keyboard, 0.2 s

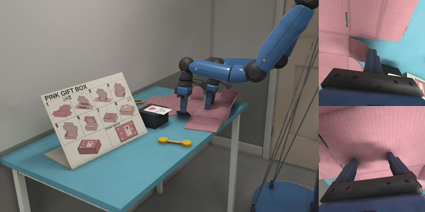R 256 681 1815, -13 99 5, -36 0 -93, 83. L 104 639 1635, -7 100 -3, -36 -5 -93, 0. Base. Camera 697, -1 35 94, 100 2 0

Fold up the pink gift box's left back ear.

L> a9 f10 s21
